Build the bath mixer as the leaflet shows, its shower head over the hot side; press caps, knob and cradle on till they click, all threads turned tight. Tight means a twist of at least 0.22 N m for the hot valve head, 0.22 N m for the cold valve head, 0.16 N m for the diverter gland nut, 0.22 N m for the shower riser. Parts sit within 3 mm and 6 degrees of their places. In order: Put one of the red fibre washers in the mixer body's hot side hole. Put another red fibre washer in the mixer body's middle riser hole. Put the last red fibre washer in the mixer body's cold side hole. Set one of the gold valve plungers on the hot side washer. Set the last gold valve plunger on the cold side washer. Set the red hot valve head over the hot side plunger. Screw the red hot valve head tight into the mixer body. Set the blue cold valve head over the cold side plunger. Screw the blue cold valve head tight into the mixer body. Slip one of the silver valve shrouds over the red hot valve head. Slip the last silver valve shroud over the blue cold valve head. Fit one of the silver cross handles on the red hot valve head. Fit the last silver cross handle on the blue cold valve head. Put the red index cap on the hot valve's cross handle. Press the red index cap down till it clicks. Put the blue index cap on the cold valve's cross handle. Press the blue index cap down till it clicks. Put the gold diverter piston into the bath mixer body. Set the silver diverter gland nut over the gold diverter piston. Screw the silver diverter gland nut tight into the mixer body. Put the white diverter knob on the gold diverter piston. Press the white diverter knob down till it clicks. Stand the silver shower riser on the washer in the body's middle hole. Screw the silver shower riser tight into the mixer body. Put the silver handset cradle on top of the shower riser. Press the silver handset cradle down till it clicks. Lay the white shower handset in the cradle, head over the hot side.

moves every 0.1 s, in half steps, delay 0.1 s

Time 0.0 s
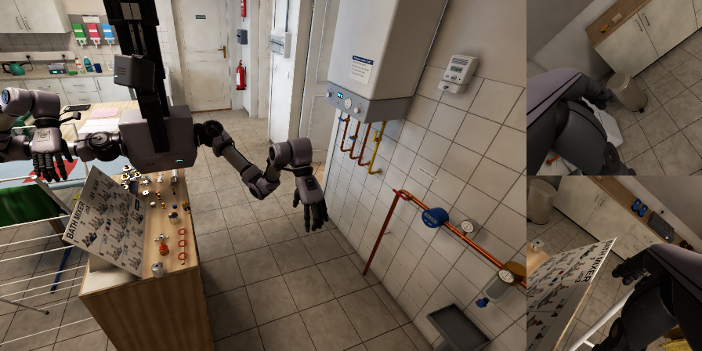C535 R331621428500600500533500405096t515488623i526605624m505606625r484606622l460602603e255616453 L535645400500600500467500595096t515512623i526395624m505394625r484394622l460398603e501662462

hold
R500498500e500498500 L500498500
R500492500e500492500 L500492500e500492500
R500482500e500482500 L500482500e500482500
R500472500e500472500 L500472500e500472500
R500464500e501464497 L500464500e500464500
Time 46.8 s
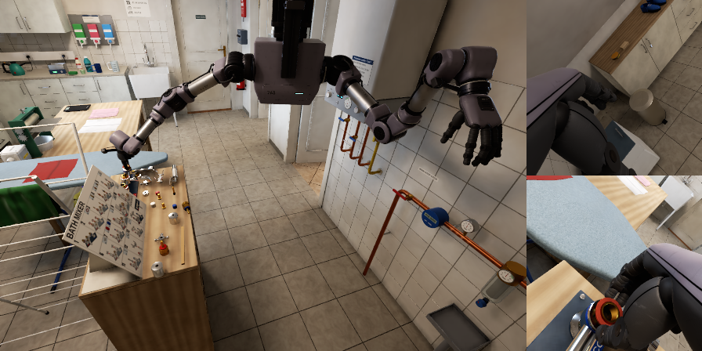C535 R316686534499600498451501587031t514521625i522568626m505567625r488542558l473539553e395599546 L629576393500600500502500600096t515512623i526395624m505394625r484394622l460398603e618593463

Rt502509499m500497500r500501499l500501499
hold
Rt501507499i500497499m500498500
R500500498t500503500i500499500m500499500r500499501l500499501
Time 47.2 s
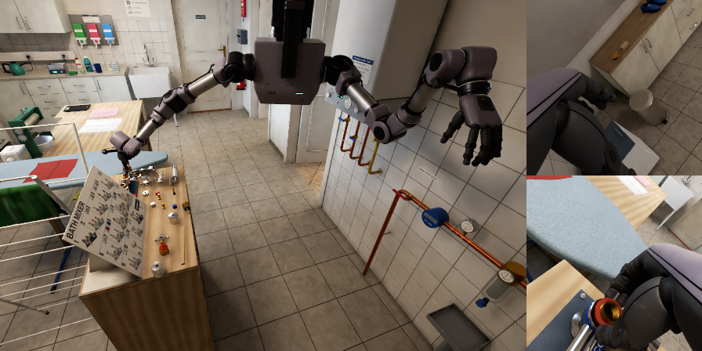C535 R316686534499600498451501587031t515521625i522567626m505566625r488542557l472540552e395599546 L629576393500600500502500600096t515512623i526395624m505394625r484394622l460398603e618593463

Rt499500500i500501500m500501500r500499501
Rt499499500
Ri500501500m500501500
Rt500499500i500501500m500501500
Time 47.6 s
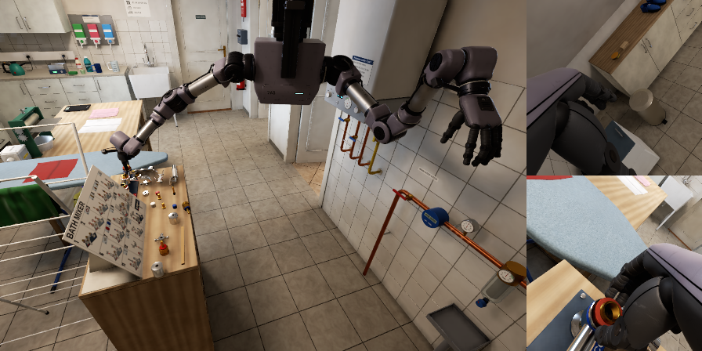C535 R316686534499600498451501587034t515520625i522569626m505567625r488541558l473539553e395599546 L629576393500600500502500600096t515512623i526395624m505394625r484394622l460398603e618593463

R500496500t500497500i500503500m500504500
R500474498t500494500i501508500m500510500r500499502l500500502
R503456486i501508500m500510500r500499505l500499504
R517458455500496498500t500498500m500506500r500499506l500499505
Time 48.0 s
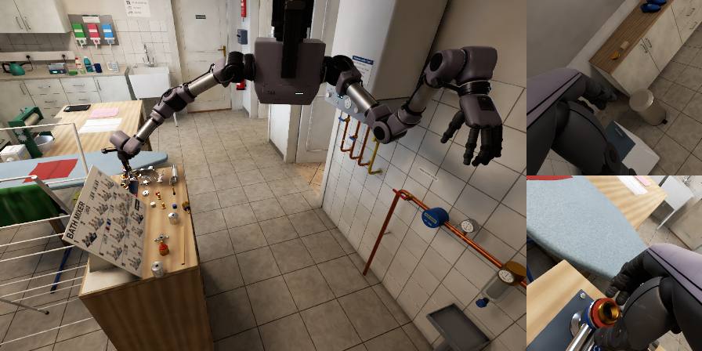C535 R316683534498600498451501587043t515516625i523574626m505574625r488541559l473539554e392591549 L629576393500600500502500600096t515512623i526395624m505394625r484394622l460398603e618593463

R536476420500492498500t500501499r500500505l500499504
R548488405502490499500i500500499r500500504
R553496404502492499500
R565504413500492498500l500500501
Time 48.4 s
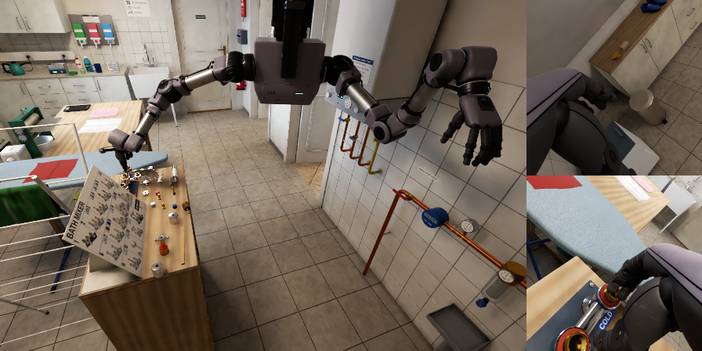C535 R324678518499600499446500584047t515516624i523578625m505578625r489540565l473538559e391590547 L629576393500600500502500600096t515512623i526395624m505394625r484394622l460398603e618593463

R577512428500492498500
R588520443500492500500
R595526458500494500500
R600530463500494498500
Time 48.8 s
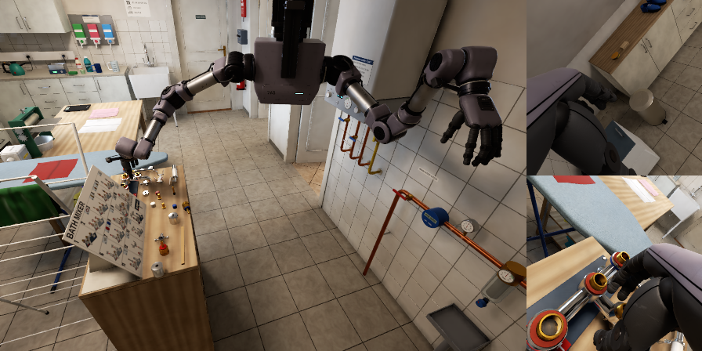C535 R340681503499600499442500581047t515516624i523578625m505578625r489540566l473538559e395598548 L629576393500600500502500600096t515512623i526395624m505394625r484394622l460398603e618593463

R599530465500494498500
R599530467
R596528468500496500500
R577524474500496498500
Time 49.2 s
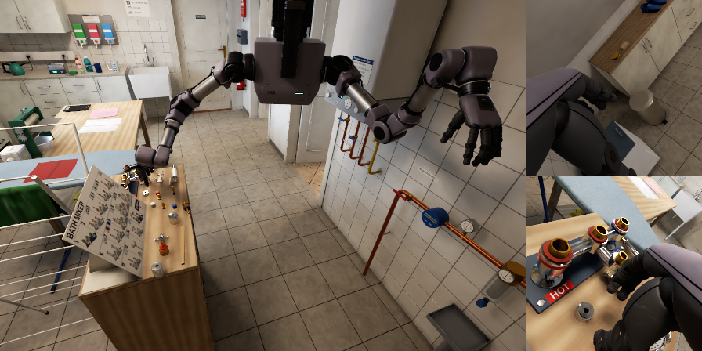C535 R361687496499600500439500579047t515516624i523578625m505578625r489540566l473538559e405612549 L629576393500600500502500600096t515512623i526395624m505394625r484394622l460398603e618593463

R552516482500496498500
R525508490
R509504496
R500500500
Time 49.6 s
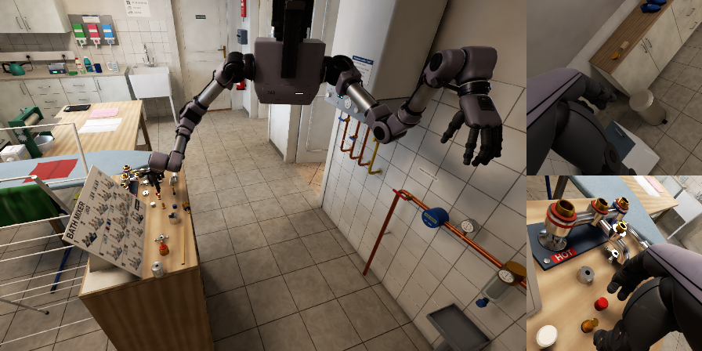C535 R371690493500600500437500578047t515516624i523578625m505578625r489540566l473538559e410618549 L629576393500600500502500600096t515512623i526395624m505394625r484394622l460398603e618593463

hold
R500502502t500501500i500499500m500498500
R500518500t500505500i500496500m500495500
R500534500t500508500i499492500m500491500
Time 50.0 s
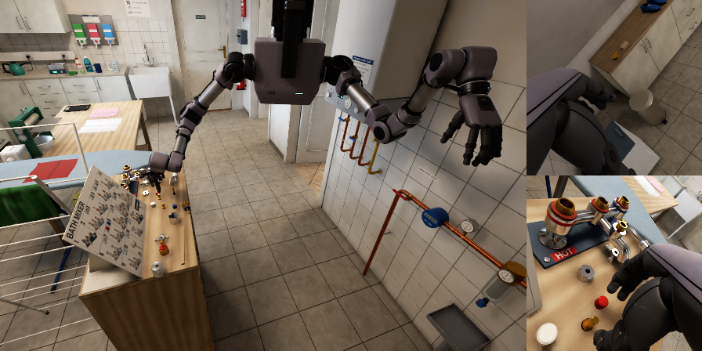C535 R371691493500600500437500578044t515517624i523576625m505576625r489540566l473538559e411619548 L629576393500600500502500600096t515512623i526395624m505394625r484394622l460398603e618593463

R502540499t500510500i499490500m500495500
R500538500t500503500i500496500m500495500
R500534500t500503500i500496500m500496500
R500526500t500499500i500501500m500499500
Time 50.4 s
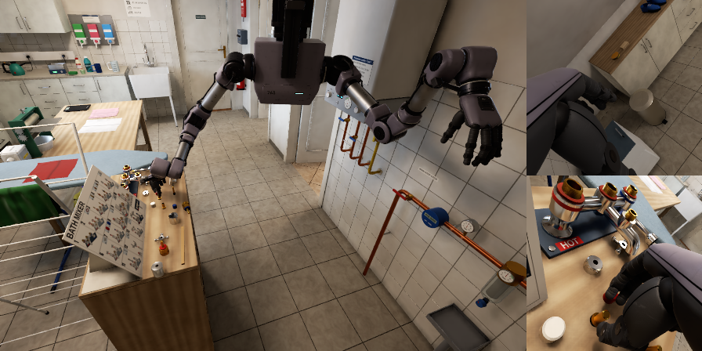C535 R371699493500600500437500578029t515524624i522569625m505569625r489540566l473538559e417625545 L629576393500600500502500600096t515512623i526395624m505394625r484394622l460398603e618593463

R500514500t501504499i500498500m500498499r500500499l500500499
Rt501500500i500499500m500499500r500499500l500500501
Rt500499500i500501500m500499500l500500501
Rt500503500i500499500m500498500r500500499l500500499
Rt500506499i500498500m500497499r500500497l500500497
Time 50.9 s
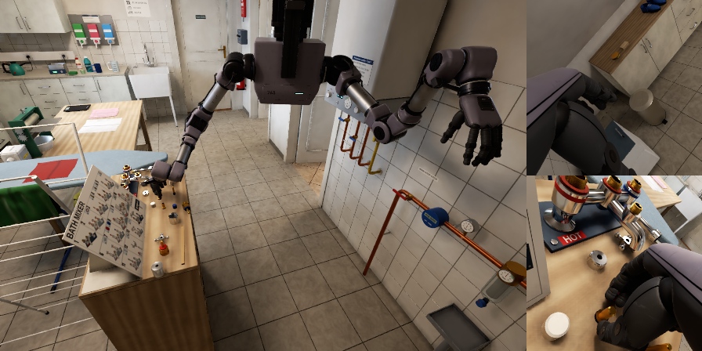C535 R371701493500600500437500578027t515525624i522568625m505567625r489540566l473538560e418626545 L629576393500600500502500600096t515512623i526395624m505394625r484394622l460398603e618593463

hold
Rt500499500m500498500r500500502l500500501
Rt500501501i500496500m500497501r500500503
Rm500497501
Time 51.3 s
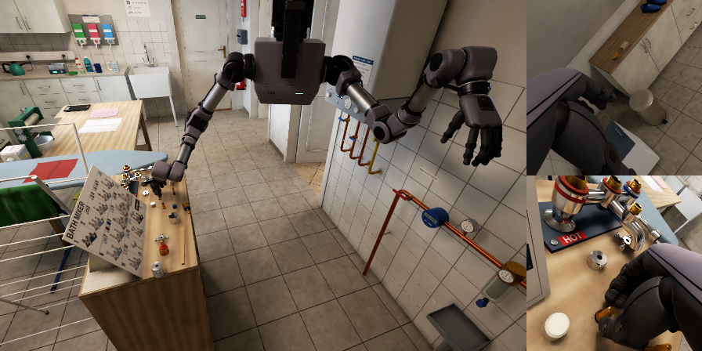C535 R371701493500600500437500578020t515529623i522565625m505564625r489540565l473538558e418626545 L629576393500600500502500600096t515512623i526395624m505394625r484394622l460398603e618593463

Ri500496500m500496500
Rt500504500i500496500m500495500
Rt500504500i500496500m500495500
Rt500504500i500496500m500495500
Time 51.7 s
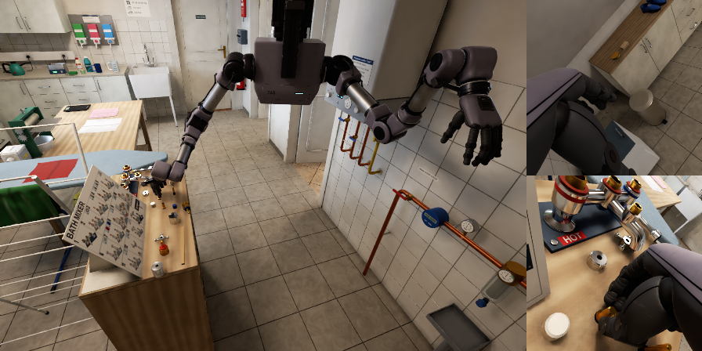C535 R371701493500600500437500578012t515532624i522560625m505559625r489540566l473538559e418626545 L629576393500600500502500600096t515512623i526395624m505394625r484394622l460398603e618593463

Rt500504500i500496500m500495500
Rt500504500i500496500m500495500
Rt500499500i500495500m500499500
Rt500505498i500498499m500497498
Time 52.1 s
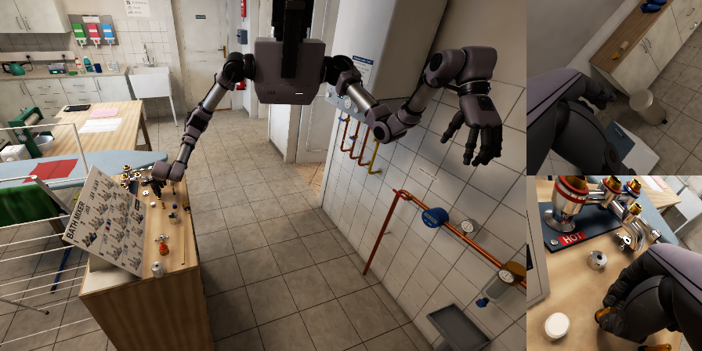C535 R371701493500600500437500578006t515535625i521557626m505555626r489540566l473538559e418626545 L629576393500600500502500600096t515512623i526395624m505394625r484394622l460398603e618593463

Rt501516494i500494497m500492496r500500498l500500498
Rt503526489i499490495m500489493r500500497
Rt502520493i499492497m500491496l500500497
R500490500t501518494i499491497r500500497
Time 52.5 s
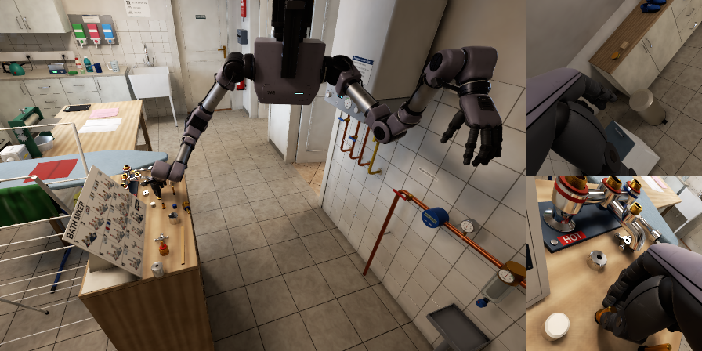C535 R371701493500600500437500578002t516537623i521556625m505553625r489540564l473538558e418626545 L629576393500600500502500600096t515512623i526395624m505394625r484394622l460398603e618593463

R500470500t501517494m500491496r500500497l500500498
R488450499500498500500i499490496m500490495l500500498
R471438499500496500500r500500497l500500498
R451430498500494500500
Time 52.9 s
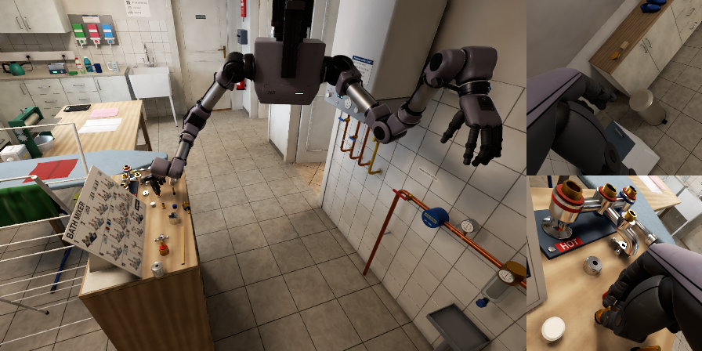C535 R370695493500600500437500578002t516538624i521556625m505554625r489540561l473538555e414622547 L629576393500600500502500600096t515512623i526395624m505394625r484394622l460398603e618593463

R431428497500492500500r500501497l500501498
R413432495500490500500t501518493i499490496l500501498
R404442495500488500500m500490494r500501498l500501498
R402456496500488500500r500501498l500501498
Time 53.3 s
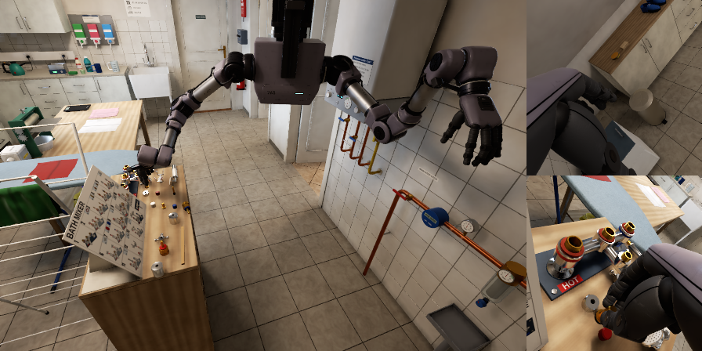C535 R357681492500600500433500574002t516537624i521556625m505554625r488541558l473539553e400606548 L629576393500600500502500600096t515512623i526395624m505394625r484394622l460398603e618593463

R398468497500486500500t501520492i499489495m500489494
R408478498500488500500t502522491i499488495m500488494r500501499l500501499
R428488499500490500500t502525489i499486494m500487493r500502499
R457496500
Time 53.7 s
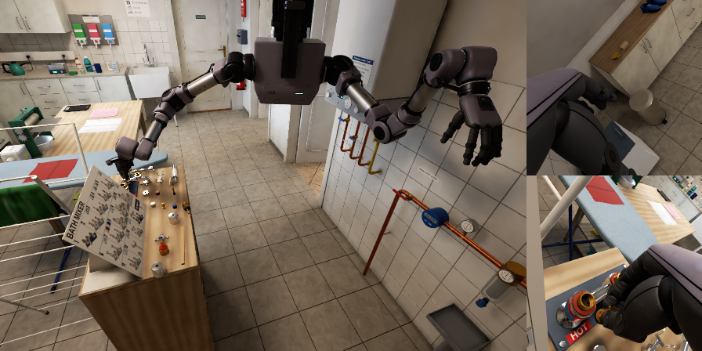C535 R334673491500600500426501567002t516538624i521556625m505554625r488542556l472540551e394598542 L629576393500600500502500600096t515512623i526395624m505394625r484394622l460398603e618593463

R482500500
hold
hold
hold
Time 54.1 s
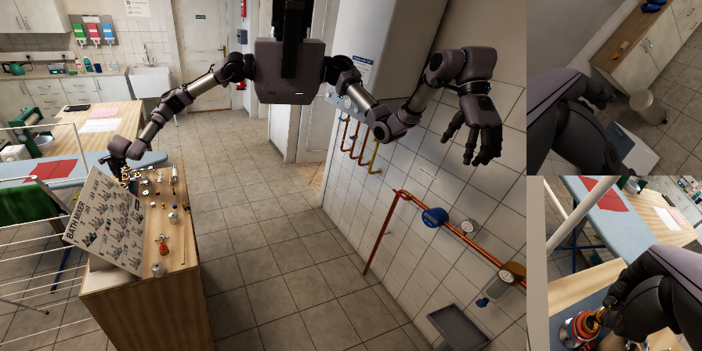C535 R330673491500600500425500566002t516538624i521556625m505554625r488543555l472540551e394599541 L629576393500600500502500600096t515512623i526395624m505394625r484394622l460398603e618593463

hold
R500506498507500506500
R503512495512500509500
R508522494509500506500
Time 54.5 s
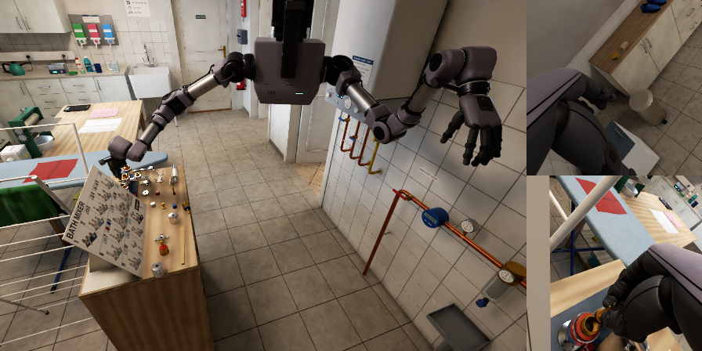C535 R330673491498600503425496566002t516538624i521556625m505554625r488543555l472540551e395601540 L628577393500600500502500600096t515512623i526395624m505394625r484394622l460398603e618593463

R503524497
R498526500
R500526500
R500524500
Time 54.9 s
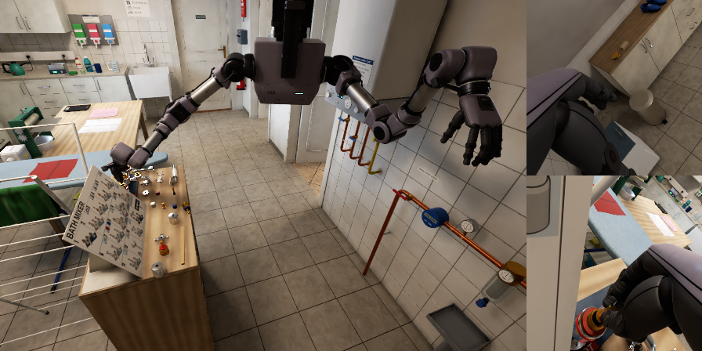C535 R331679491496600505425493566002t516538624i521556625m505554625r488543555l472540551e401610535 L629576393500600500502500600096t515512623i526395624m505394625r484394622l460398603e618593463

R500520500
R504520501
R506518501
R506514501
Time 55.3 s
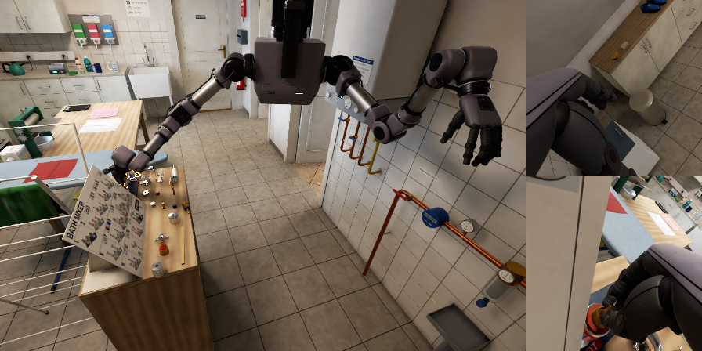C535 R331682491496600506425493566002t516538624i521556625m505554625r488543555l472540551e403611533 L629576393500600500502500600096t515512623i526395624m505394625r484394622l460398603e618593463

hold
hold
R504508501
hold
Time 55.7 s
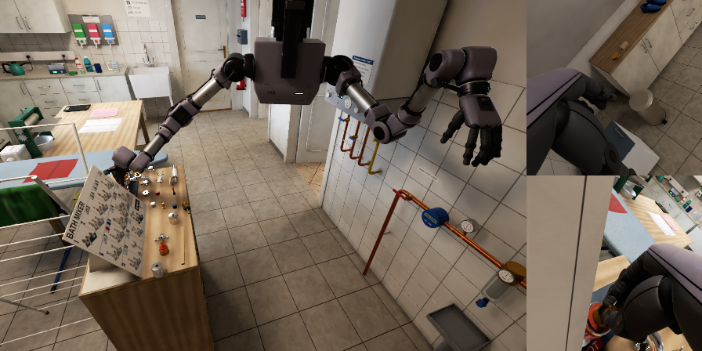C535 R331682491495600505425493566002t516538624i521556625m505554625r488543555l472540551e403612533 L629577393500600500502500600096t515512623i526395624m505394625r484394622l460398603e618593463

hold
R504504501
R502502500
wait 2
R502500500t500512496i499493498m500493497
Rt500501500i500499500m500499500
Rt500499500i500501500m500501500
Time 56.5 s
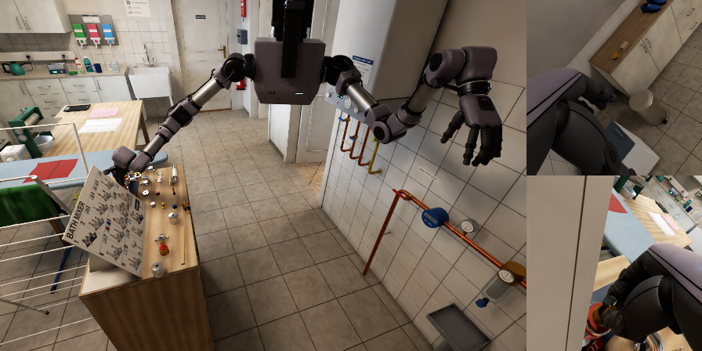C535 R331682491496600505425493566002t516538624i521556625m505554625r488543555l472540551e403612533 L629576393500600500502500600096t515512623i526395624m505394625r484394622l460398603e618593463

hold
Rt500500499i500501499m500501499
R500496500t500499499
R500476500t500495500i500504500m500505500
R502454499t499490501i501509500m500512500r500498505l500499504
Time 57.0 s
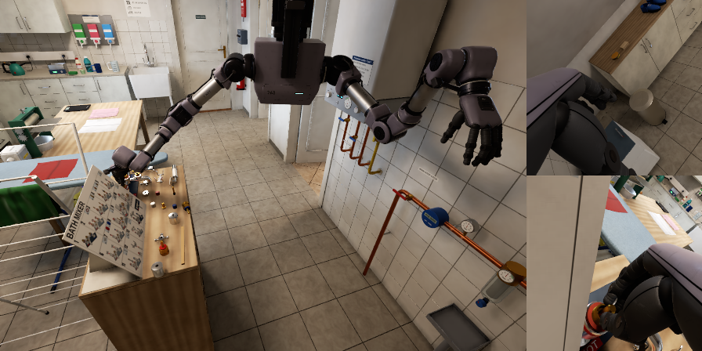C535 R331680491496600505425493566009t516535623i522560625m505557625r488543555l472540551e402610535 L629576393500600500502500600096t515512623i526395624m505394625r484394622l460398603e618593463

R518446492500498500500t499492501i501509500m500512500r500497506
R543456486500494498500t499496501i500505500m500507500r500498507l500499505
R571488480499492498500t500499500m500501500r500499505l500499504
R591522475497492497500i500499500r500499504l500499504
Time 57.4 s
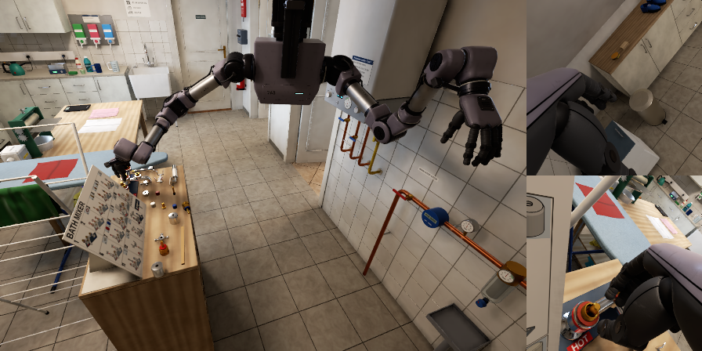C535 R337672489495600505423493563025t515527624i522568625m505568625r489541562l473539556e397603540 L629576393500600500502500600096t515512623i526395624m505394625r484394622l460398603e618593463

R600542471497492495500i500499500r500499503l500499503
R598542469497490495500r500500502
R596540470497490497500
R595540472497490497500
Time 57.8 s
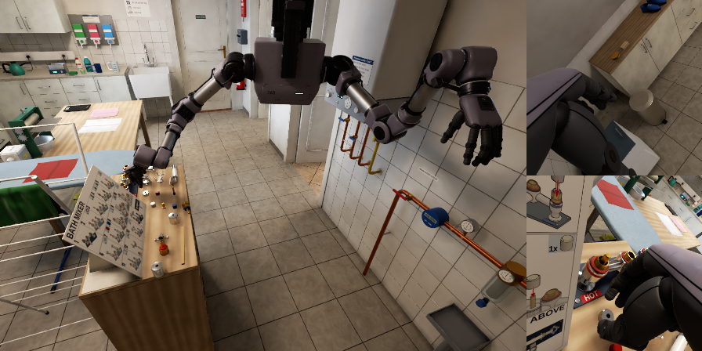C535 R358679483497600503419496558024t515528624i522567625m505567625r489540566l473538559e403612544 L629576393500600500502500600096t515512623i526395624m505394625r484394622l460398603e618593463

R594540472499492498500
R592540471499492498500
R576532477497492497500
R549520485
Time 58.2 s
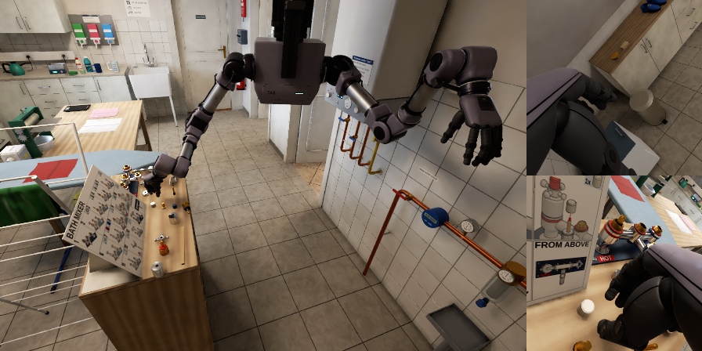C535 R379688476499600500415499553024t515527624i522567625m505567625r489540566l473538559e422628542 L629576393500600500502500600096t515512623i526395624m505394625r484394622l460398603e618593463

R524510494
hold
hold
R498500500
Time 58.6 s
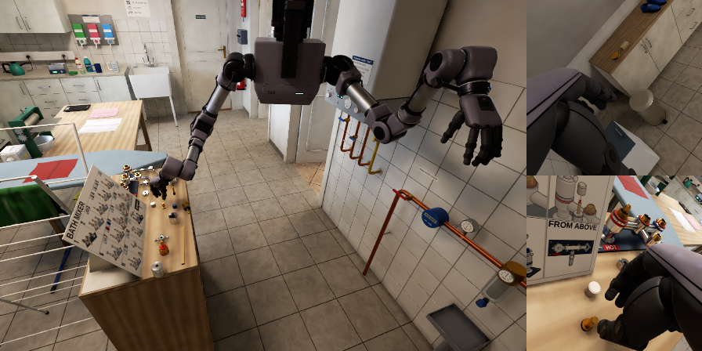C535 R382689476499600500415499552024t515527624i522567625m505567625r489540566l473538559e425630542 L629576393500600500502500600096t515512623i526395624m505394625r484394622l460398603e618593463

R500504500
R500518500500498498500
R500534500
R500540498
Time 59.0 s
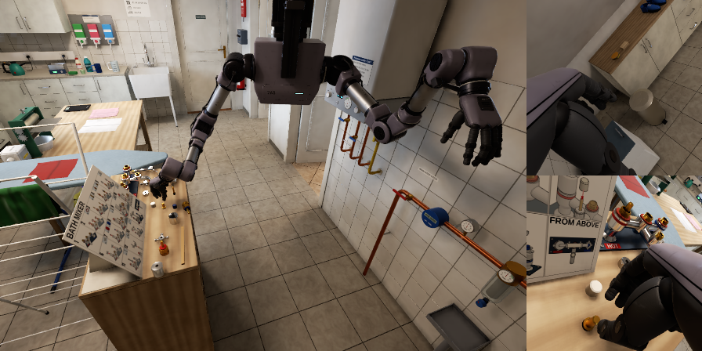C535 R382693476500600500414500551024t515527624i522567625m505567625r489540566l473538559e426631541 L629576393500600500502500600096t515512623i526395624m505394625r484394622l460398603e618593463

R502538499
R500532498
R500526500
R500516500
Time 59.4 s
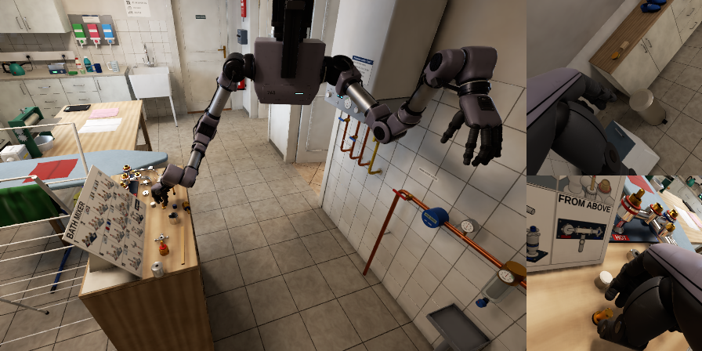C535 R382700475500600500414500551024t515527624i522567625m505567625r489540566l473538559e429633539 L629576393500600500502500600096t515512623i526395624m505394625r484394622l460398603e618593463

hold
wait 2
Rt500501500i500499500m500498500
Rt500504500i500496500m500495500
hold
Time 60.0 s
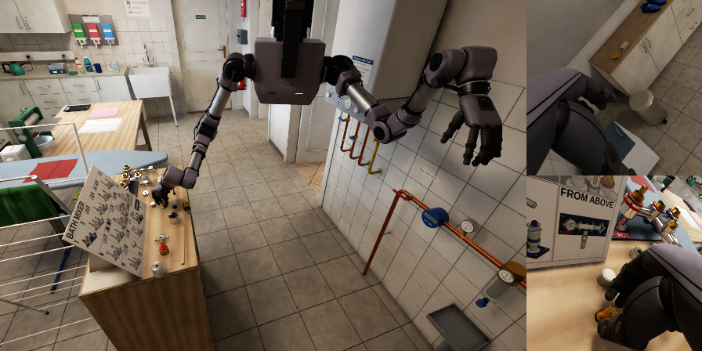C535 R382701475500600500414500551023t515528624i522566625m505566625r489540566l473538559e430634538 L629576393500600500502500600096t515512623i526395624m505394625r484394622l460398603e618593463

Rt500504500i500496500m500495500
Rt500504500i500496500m500495500
Ri500496500m500495500
Rt500504500i500496500m500495500
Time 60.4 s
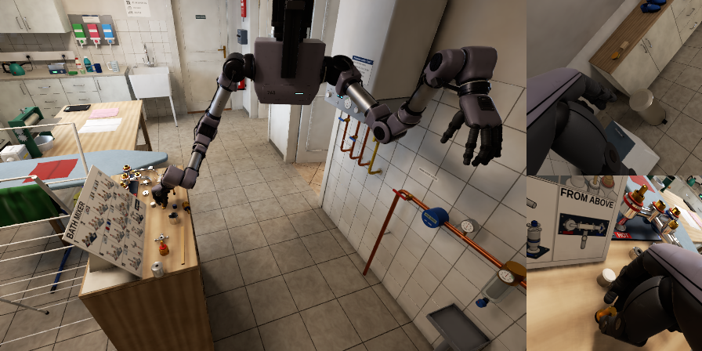C535 R382701475500600500414500551012t515533624i522561625m505559625r489540566l473538559e430634538 L629576393500600500502500600096t515512623i526395624m505394625r484394622l460398603e618593463

Rt500504500i500495500m500495500
Rt500504500i500495500m500495500
Rt500499500i500495500m500499500
Rt500506498i500498499m500497498
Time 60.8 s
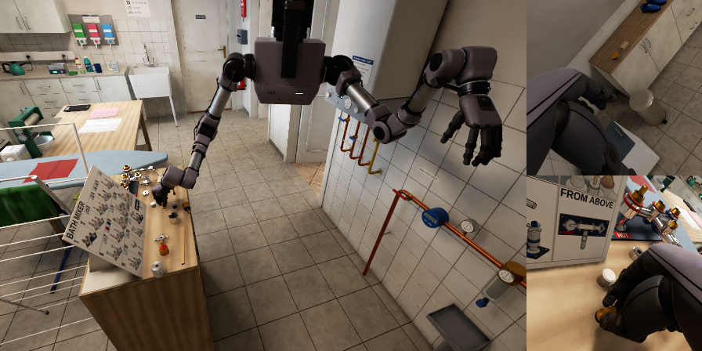C535 R382701475500600500414500551006t515535625i521556626m505555626r489540566l473538559e430634538 L629576393500600500502500600096t515512623i526395624m505394625r484394622l460398603e618593463

Rt502517494i500494497m500492496r500500498l500500498
Rt503526489i499490495m500489494r500500497
Rt502520492i499491496m500491495l500500497
R500496500t502518493i499490496r500500497
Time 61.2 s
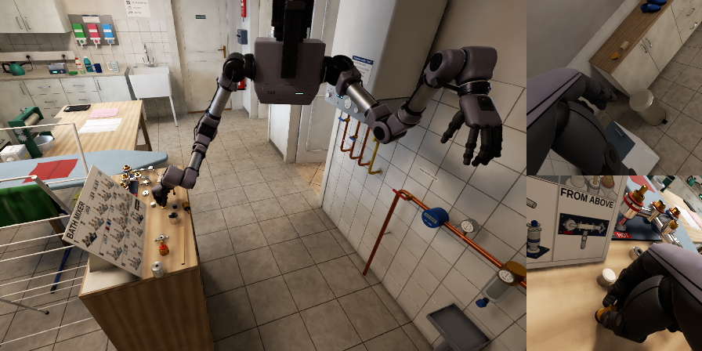C535 R382701475500600500414500551002t516538623i521557625m505554625r489540563l473538557e430634538 L629576393500600500502500600096t515512623i526395624m505394625r484394622l460398603e618593463

R500480500i499489496r500500497l500500498
R496460501t501517494m500491496l500500498
R475450510500506500500r500500497l500500498
R451448523500510500500t501518493i499488495l500501498
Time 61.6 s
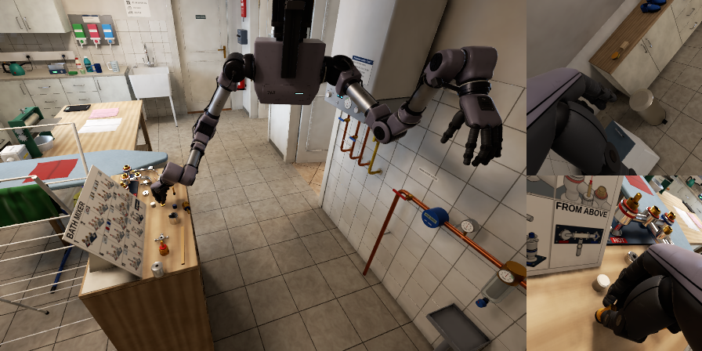C535 R380694476500600500415500553002t516538624i521557625m505553625r489540560l473538555e426631541 L629576393500600500502500600096t515512623i526395624m505394625r484394622l460398603e618593463

R425452535500514500500t501520492i499487495m500490495r500501497l500501498
R411462542500518500500l500501498
R405466544500520500500t502521491m500490494r500501498l500501498
R405466544500520500500r500501498
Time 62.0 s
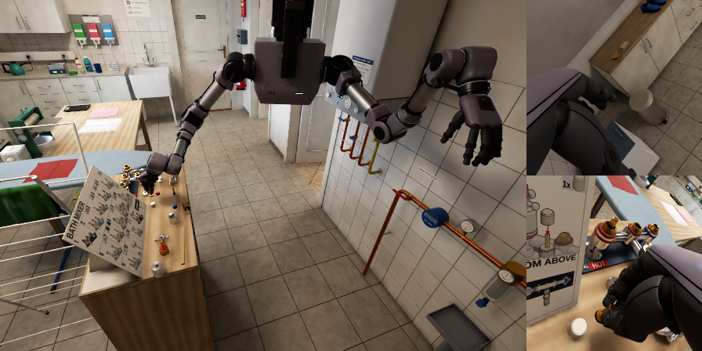C535 R363686484500600500422500562002t515538624i521557625m505553625r488541557l473539552e409617545 L629576393500600500502500600096t515512623i526395624m505394625r484394622l460398603e618593463

R406468549500520500500t502524489i499485494m500488493r500501499l500501499
R409470552500520500500t502525489r500501499l500501499
R413472559502522500500t502524489
R413472567502524500500r500501500
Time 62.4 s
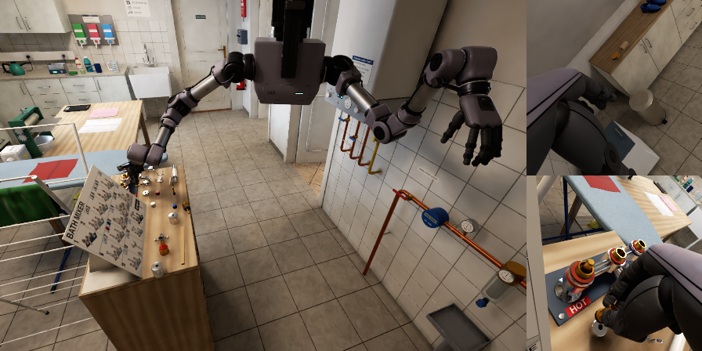C535 R346680494500600500431500572001t515539623i521557625m505553625r488542556l472540551e399605546 L629576393500600500502500600096t515512623i526395624m505394625r484394622l460398603e618593463

R422476573500524500500
R427478579500524500500
R432482584500526500500
R437486589500528500500
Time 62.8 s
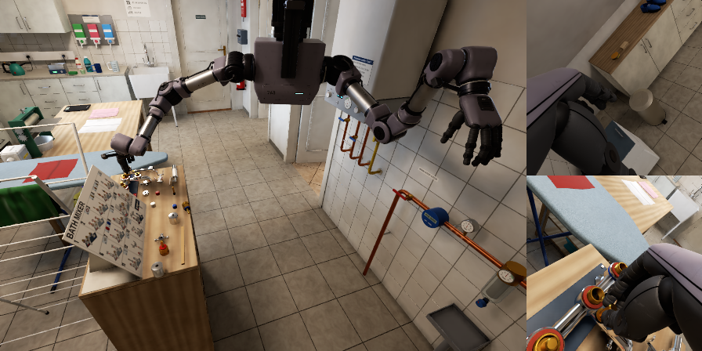C535 R329675510500600500445500583001t515539623i521557625m505553625r488543556l472540551e391590546 L629576393500600500502500600096t515512623i526395624m505394625r484394622l460398603e618593463

R444490593502526500500
R453492591502526500500
R465494576502522500500
R474496553500516500500
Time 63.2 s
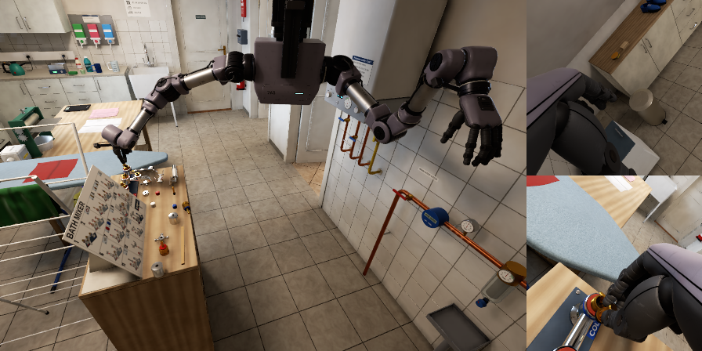C535 R318673529500600500462500593001t515539623i521557625m505553625r488543556l472540551e389585546 L629576393500600500502500600096t515512623i526395624m505394625r484394622l460398603e618593463

R489500528
R498500510
R500500500502500500500
hold
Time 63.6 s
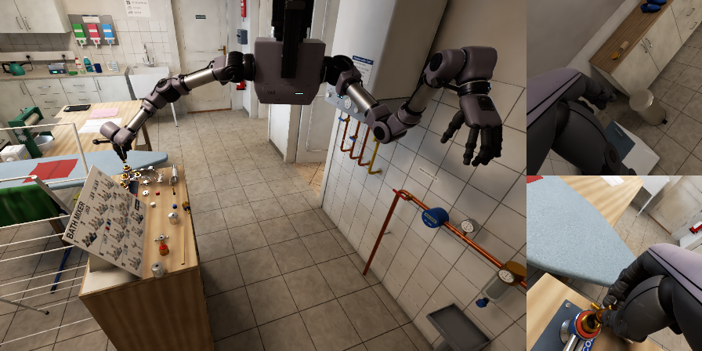C535 R316673534500600500467500594001t515539623i521557625m505553625r488543556l472540551e389586546 L629576393500600500502500600096t515512623i526395624m505394625r484394622l460398603e618593463

Rt502523490i499484493
hold
R500502498505500503500
R501504496511500505500
